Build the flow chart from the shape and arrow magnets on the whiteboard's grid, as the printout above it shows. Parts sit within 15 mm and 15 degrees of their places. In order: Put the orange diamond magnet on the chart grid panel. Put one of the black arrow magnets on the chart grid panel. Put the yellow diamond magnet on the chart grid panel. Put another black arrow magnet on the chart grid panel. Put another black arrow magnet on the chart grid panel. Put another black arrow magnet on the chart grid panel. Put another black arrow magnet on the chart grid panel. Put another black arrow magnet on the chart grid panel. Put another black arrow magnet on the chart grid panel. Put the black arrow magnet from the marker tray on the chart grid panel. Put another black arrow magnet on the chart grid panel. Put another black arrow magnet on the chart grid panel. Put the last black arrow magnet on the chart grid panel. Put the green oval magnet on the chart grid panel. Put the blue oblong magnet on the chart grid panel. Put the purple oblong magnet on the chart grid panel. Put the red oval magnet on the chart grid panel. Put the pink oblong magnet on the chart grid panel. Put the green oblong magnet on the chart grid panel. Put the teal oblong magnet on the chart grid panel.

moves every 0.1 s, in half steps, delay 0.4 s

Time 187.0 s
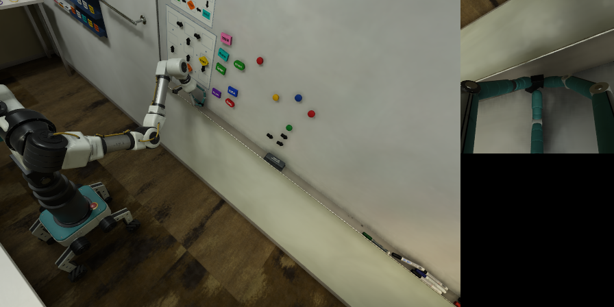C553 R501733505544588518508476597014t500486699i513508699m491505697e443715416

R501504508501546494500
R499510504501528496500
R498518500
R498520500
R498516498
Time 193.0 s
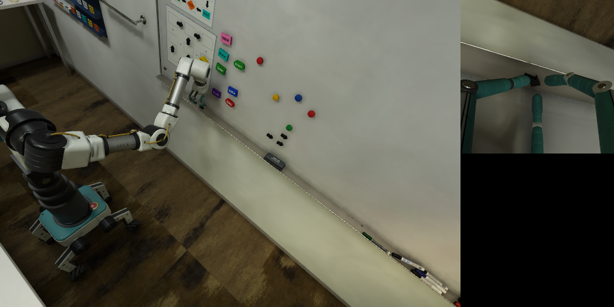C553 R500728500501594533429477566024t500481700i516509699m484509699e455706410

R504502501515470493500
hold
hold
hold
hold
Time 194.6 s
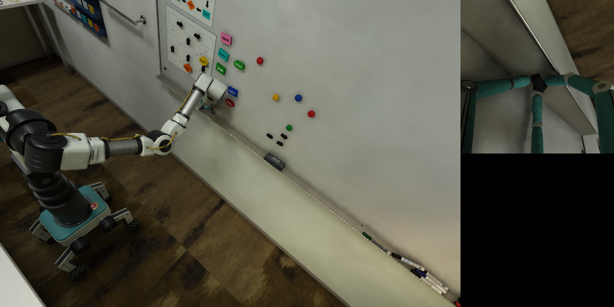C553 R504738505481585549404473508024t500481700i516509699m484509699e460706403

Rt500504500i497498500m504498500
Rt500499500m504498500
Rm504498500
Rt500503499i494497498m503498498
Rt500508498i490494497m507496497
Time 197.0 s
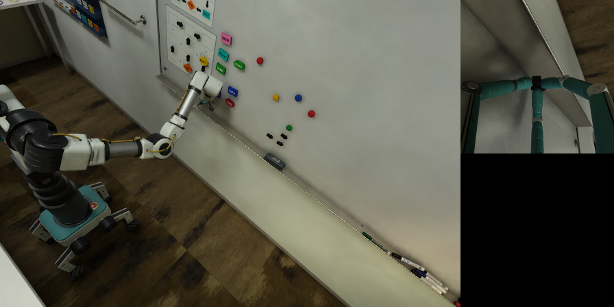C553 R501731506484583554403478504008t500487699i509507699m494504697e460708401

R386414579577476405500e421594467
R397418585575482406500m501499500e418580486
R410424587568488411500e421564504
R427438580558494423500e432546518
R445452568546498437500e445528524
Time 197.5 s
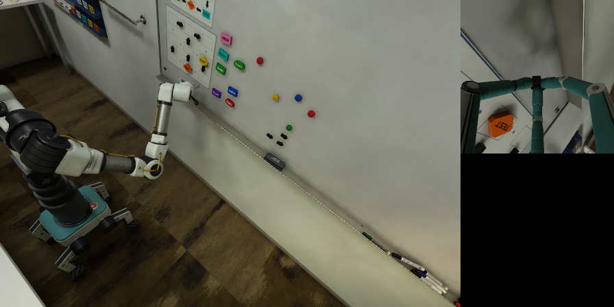C553 R480713518505548588407535486007t500487699i509506699m496503697e450732388

R471468554531500458500e466512524
R495482543t500505498i495492497m499500500
R510492533508502490500t500504499i496493498m498501501
R514496524502504498500i497494498
R509498515500510500500t500502500i499497499m500501500
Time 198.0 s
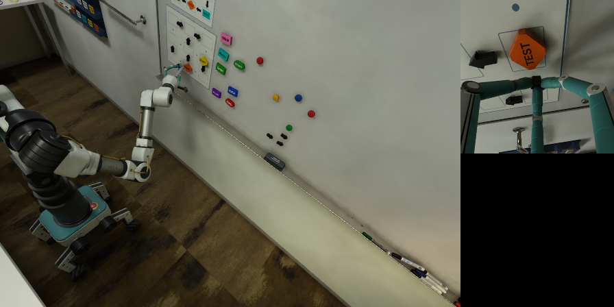C553 R465697534512502599440580505006t500487699i509506699m496503697e435744388

R501498508500518500500t500501500i500501500m501499499
R499500504498532502500t500499500i500501500m501499500
R500502500498544502500t500498500i501500500m501499500
R503502495496552503500t500497500i502500500m501500500
R507504491496558503500t500496500i503501500m499500500e337506579
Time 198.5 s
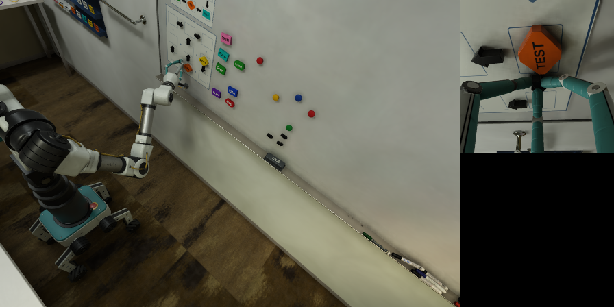C553 R466695540515496599446583511010t500486699i511506699m493505698e433744393

R506504489496554503500t500492500i508505500m492504501e367496566
R503504491496546503500t500494500i507504500m492504501e405488551
R501502496498532502500m493504501e443488534
R502500498498520502500m496504501
R502500500m498503502
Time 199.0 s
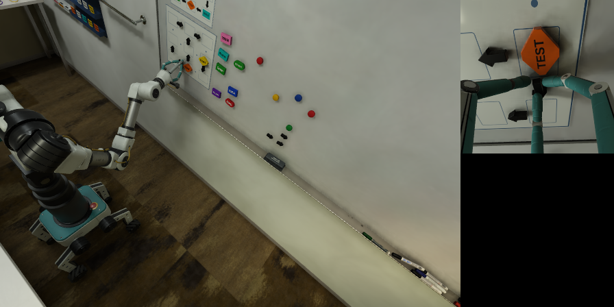C553 R467695538543498590450583525021t500482699i514508700m486508698e407749405

hold
hold
Rm500502502
R503500506m501502502
R505500507e515496504
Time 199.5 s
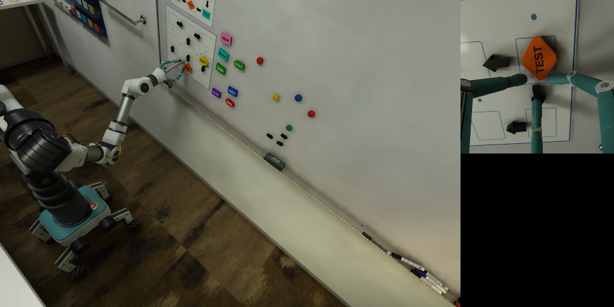C553 R468695536558500582454583533035t500477699i520512700m477512699e395748411

R508500511e525496502
R510500512m500501502e531494501
R495486493m500501502e540502487
R444456433e528520461
R386420368e494538442
R364408323498504498500t500504500i496498500m504497499e467544437
R435438335492510491500t500503500i496497499m506495498e490536441
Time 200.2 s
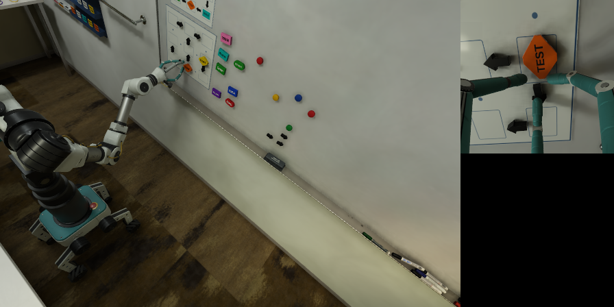C553 R468695537558499582455583533033t500477699i520512700m480512699e397748410

R534486370485516484500t500501500i499499500m502497499e532526442
R608520400480520479500t500501500i499499500m502498500e568518437
R634528410478522477500t500505498i494496498m506496498e580512433
R637528411476524478500t500501500i499500500m501500500e581506431
R637528413476524478500t500500501e579502429
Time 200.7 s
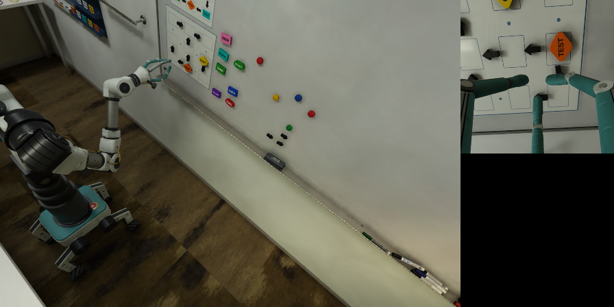C553 R452683514559500581456584533027t500480699i517510699m483511700e397753401

R639530415474524478500i503502501e577498430
R639530415474524480500e575494428
R639530415472524480500e573490428
R639530415473524482500e569486429
R639528415473522482500e565484432
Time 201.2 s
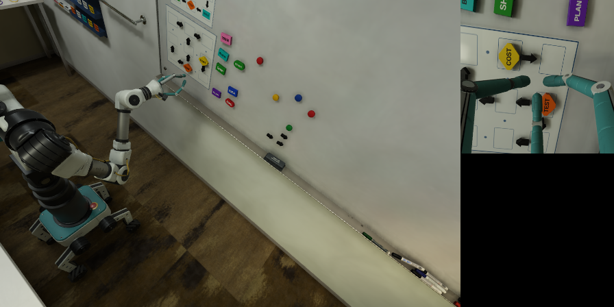C553 R478688494571501571474593525022t500481699i515509699m485509699e412756388

R639528415471522483500e564480434
R639528415471522485500e560478439
R639528415469522485500e559474441
R639528415469522487500
R639528415469522487500
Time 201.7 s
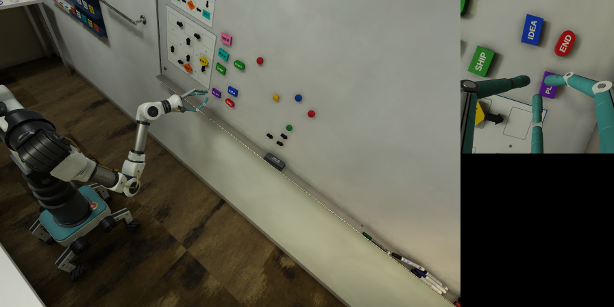C553 R508695477581503558490599509023t500482700i516509699m485509699e426754373

R639528415469522487500
R639528415469522487500e549464465
R640528417468522489500e548462473
R636528419468522491500e546462484
R629526423470522493500e547460488
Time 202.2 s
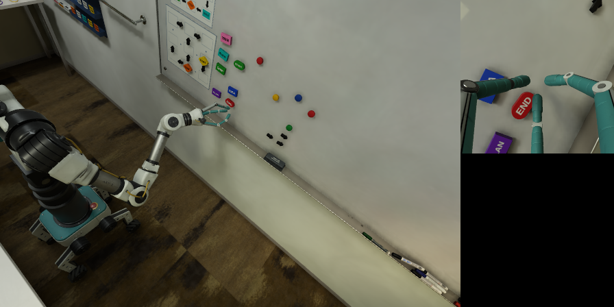C553 R538702459589505545500599489023t500482700i516509699m485509699e439749361

R616522429473518495500e541462493
R593518441479514496500
R568512458483510497500
R538506475
hold
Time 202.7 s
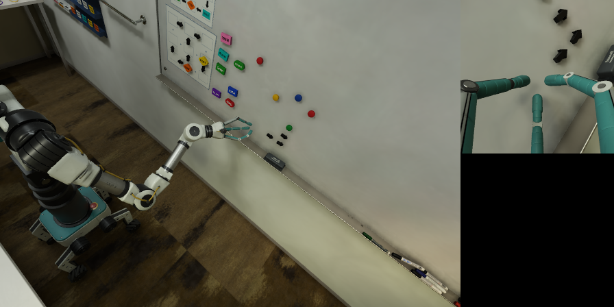C553 R567708442595506529504594467023t500482700i516509699m485509699e449742356

hold
hold
hold
hold
R496494501
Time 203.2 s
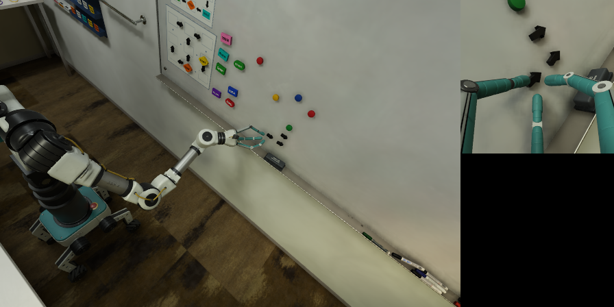C553 R582711434597506522504590457023t500482700i516509699m485509699e453737355

R496494503
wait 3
R517498505495502495500
R539500512492502489500
R546502518492500489500
R536500520
R521496517
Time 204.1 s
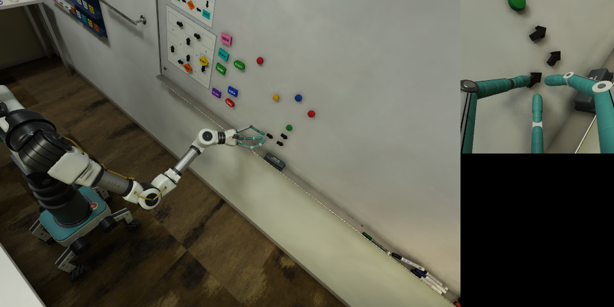C553 R582711434597506522504590457023t500482700i516509699m485509699e453737355

R510496510
R505496507
R503496506
Rt500499500
hold
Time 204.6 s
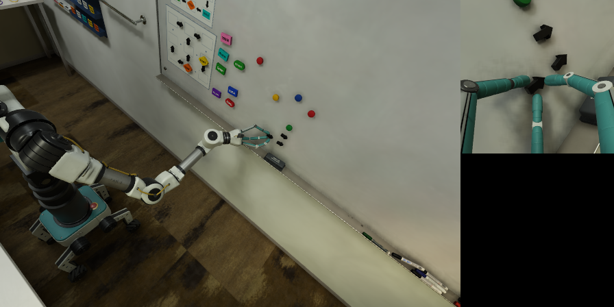C553 R589711437598502521508588453023t500482700i516509699m485509699e456734360

hold
Rt500501501i498499500m501498500
Rt500503501i496498500m503497500
Rt500503500m503497500
Rt500504500i496498500m503497500
Rt500499500i496498500m499500500
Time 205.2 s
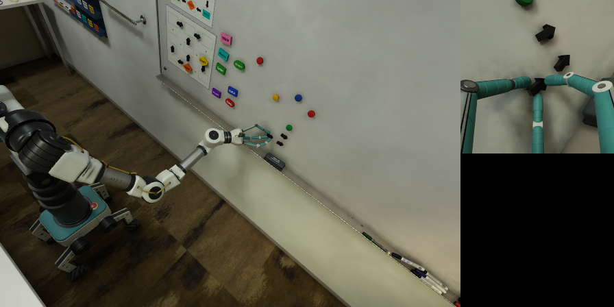C553 R590711438598502521508588454022t500484699i516509699m485510699e456733362

Ri496498500
Rt500502499i497498498m504496498
Rt500506498i494496497m508494497
R498496500
R491496493t500505499i494496498m507495498
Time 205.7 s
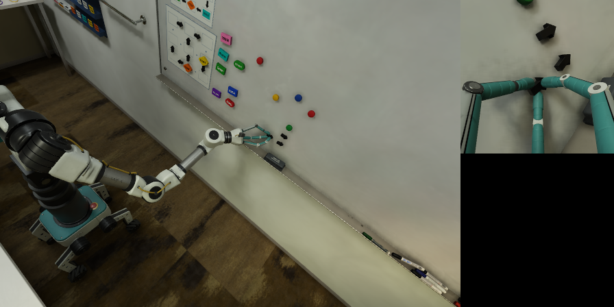C553 R590711438598502521508588453012t500489699i510506699m489508699e456733362

R483496485
R473496474i497498499m505496498
R468494467t500503499i501501501
R475494474i502502501m504495498
R483496485
hold
Rm502495498
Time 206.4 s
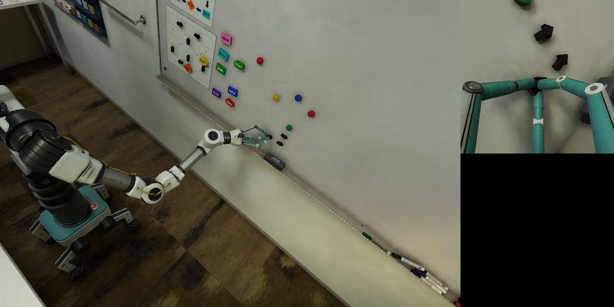C553 R588711436598502521508588453007t500489699i506503697m490508699e456734359

hold
Ri499499499
hold
R494494501
R477484510507498505500
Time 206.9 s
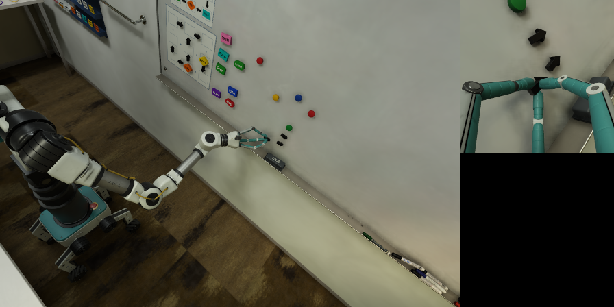C553 R585711433598502521508588453009t500489699i508505698m490508699e455736355

R453470522514494510500e492510503
R420450542525488518500e489512508
R397434561535484524500e489512518
R384424577542482531500e492508536
R379422586543482535500e494504558
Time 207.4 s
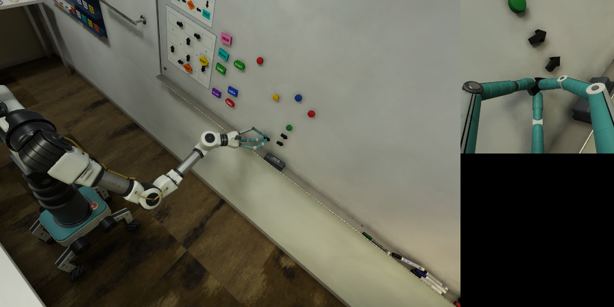C553 R585711433598502522508588454009t500489699i507504697m489507699e455736355

R382420592543484537500
R384420593541486537500
R384420593539488540500e494484607
R386420593539488540500e490476619
R386420593538490542500m504496499e486468630
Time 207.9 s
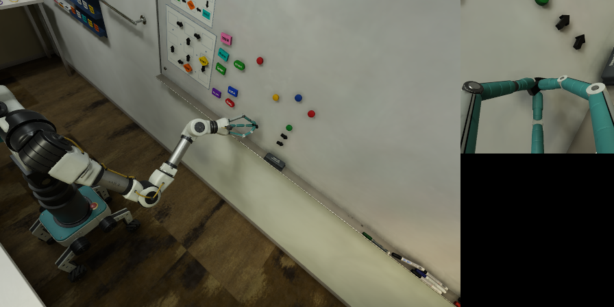C553 R566700445594513533495597476009t500489699i507504697m489507699e452738359

R387420595538492544500e483458635
R387418595535494547500e480446640
R387420595535496547500e474436641
R387418595533496547500e468426640
R387420595531498549500e461418635
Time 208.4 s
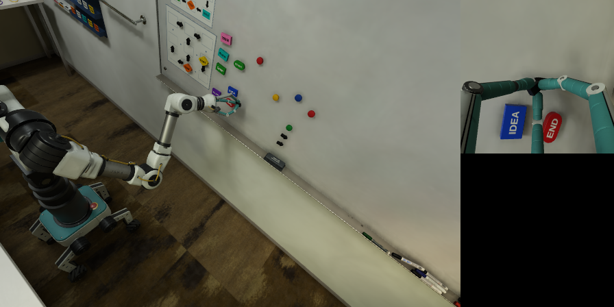C553 R542686465585526546469595502009t500489699i507504697m489507699e450735381

R389420597529500550500e454408632
R393420598527502550500e450400622
R403426598523502549500e450398610
R417432596520502545500e453400591
R435444582517502538500e459414570
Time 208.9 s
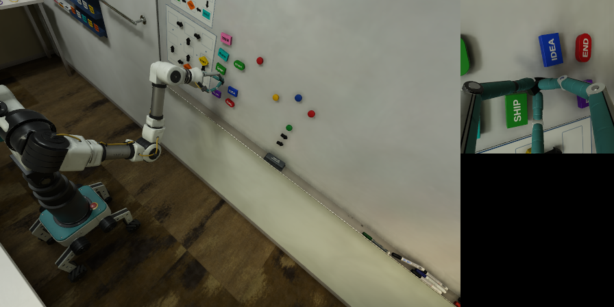C553 R519671485572540557440577521009t500489699i507504697m489507699e444722409

R453456567513504528500
R478472550
R501484540
R513494528502500502500
R513496518506500497500t500502499m503497499
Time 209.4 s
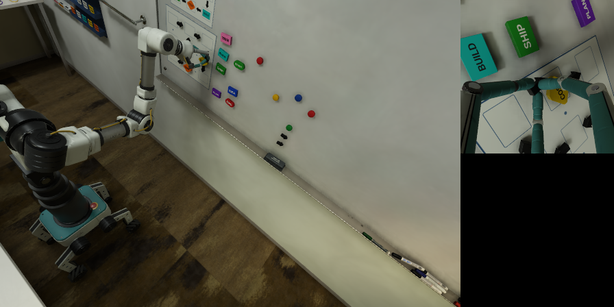C553 R500658504557552563419549532009t500489699i507504697m489507699e434703431

R508500509511500492500t500501500m501499500
R501502506518500485500t500499500i501500500m499500500
R498500502526500475500t500499500i501500500m499500500
R498498502535500469500t500498500i501501501m498501500
R496494501541500465500t500497500i500500501m498501500
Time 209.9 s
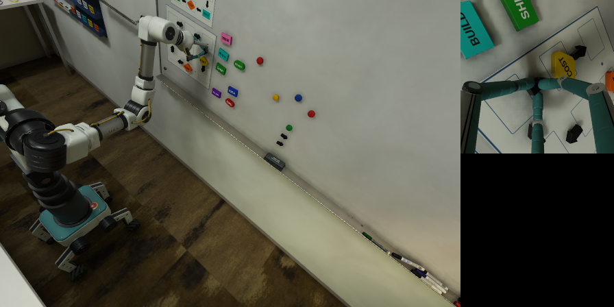C553 R498655513554554565416542535009t500489699i507504697m489508699e432696435

R494490499542500462500t500494500i503502501m495502500e474608454
R492492501539500465500t500492500i506503501m493503500e472594456
R494494501532500472500t500493501i504503501e475578462
R494496501521500482500i502501501
hold
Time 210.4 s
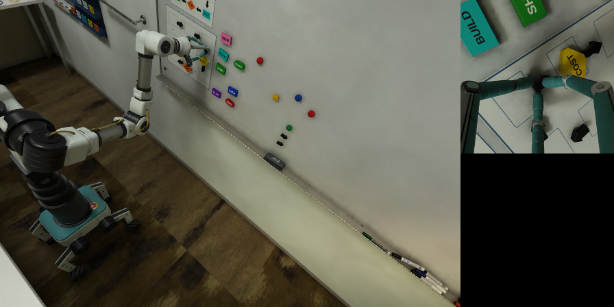C553 R499653513561533572423547543017t500486699i514508698m487509699e430710430

R499498504
Ri498500502
Ri497500502
hold
R503498508i496500501
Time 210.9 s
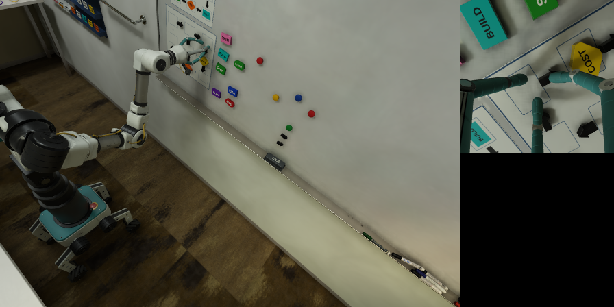C553 R498651512564509576431549552035t500477700i523512699m480512700e425724423

R506500511i495500501
R508500513
R511498514i495500501
R473472474i495499501
R407430398i495499501e489496508
R356402328501500494500t500503500i499500500m502498500e489486516
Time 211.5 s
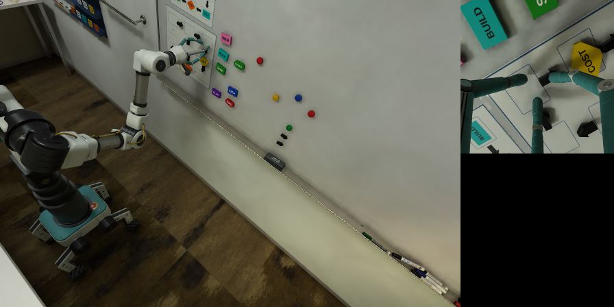C553 R498651512564509576431549553035t500477700i523512699m480512700e425725423

R401432314491506485500t500503499i496497499m503498499e512502490
R495494353479512475500t500507498i491494497m508495498e548524447
R588550399468516467500t500501500i499498500m500499500e571548406
R628570417463518464500t500503500i497498499m504498499e577558383
R632568418461518462500t500499501i503501501m499501501e571554374
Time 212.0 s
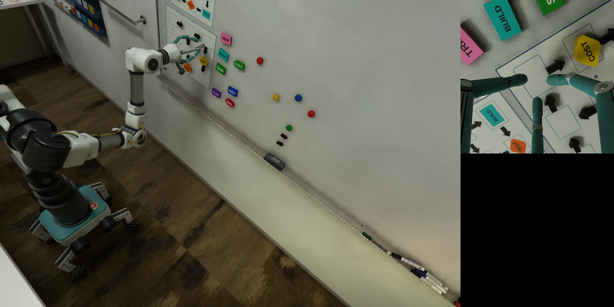C553 R492646505564508576431550553032t500477700i518512700m480512700e424724424

R630568420459520464500e564548369
R631568422460520466500e556540366
R631568422460520466500e550534367
R631570422458520469500e544526368
R633570422456520469500e539520373
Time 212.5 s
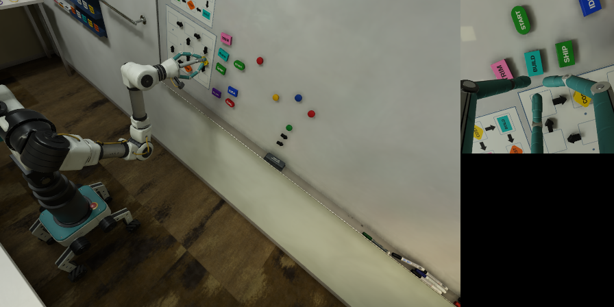C553 R500649476573507568449572547020t500483699i513508699m486508698e436731409

R631570424454520471500e534510380
R631568424454520471500e531504387
R631568424455520473500e528496396
R633570424453520476500e526490406
R633570424453520478500e524484419
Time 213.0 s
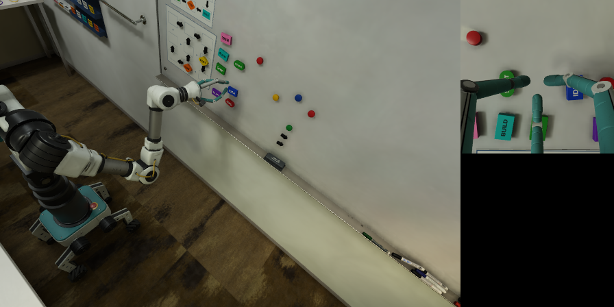C553 R528663460583507556473592528023t500482699i515509699m485509699e447738383

R633568422451520478500e524478429
R633570424452520480500e524474441
R633568424452520482500e527472455
R626564429454520484500e527470469
R615558435457518487500e526472483
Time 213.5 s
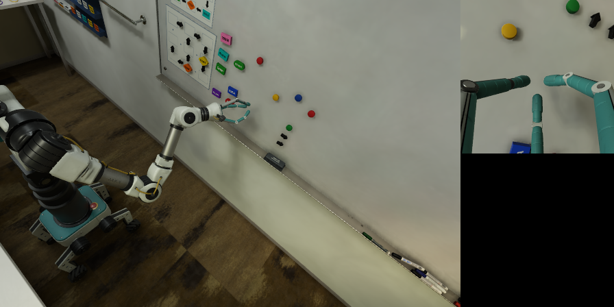C553 R556678444591506541494600499023t500482699i515509699m485509699e453737362

R592546447464514490500e521474492
R568534458472510493500e516480499
R540520473483506495500
hold
hold
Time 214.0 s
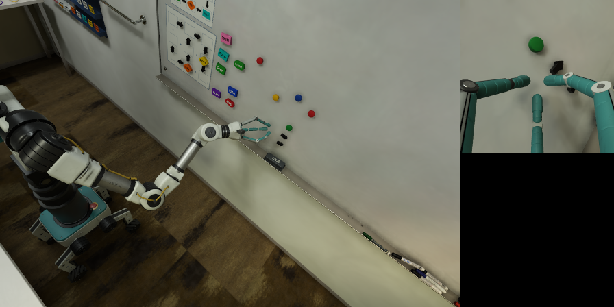C553 R584692429596505527504594467023t500482699i515509699m485509699e458731353

hold
hold
R520498509497500496500
R539500515495500493500
R546500520
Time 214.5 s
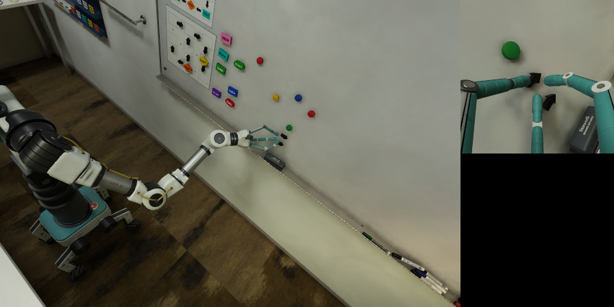C553 R594697423598505521505589455023t500482699i515509699m485509699e460729352

R538500520
R521496515
R510496512
R504496510
R503496506
hold
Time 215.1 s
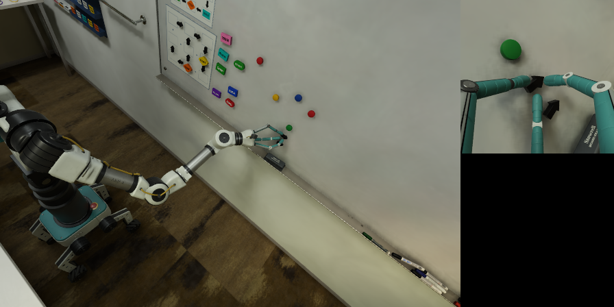C553 R600697426598502521508588453023t500482699i515509699m485509699e462726358

hold
Rt500497501
Rt500503501i496498500m503497500
hold
Rt500503500i496498500m503497500
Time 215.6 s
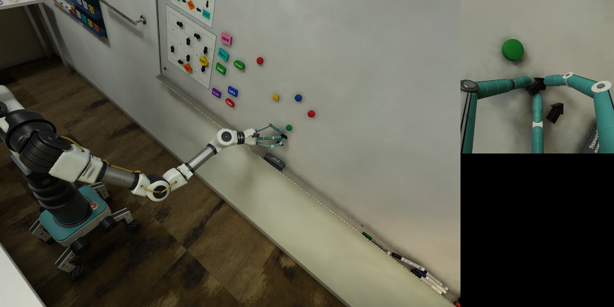C553 R602697427598502521508588453021t500484699i515509699m485510699e463725360

Rt500499500i496498500m503498500
Rt500501499i498499499m502498499
Rt500506498i494496497m506495497
R494496499i494496497m506495497
R486496490
R478496479
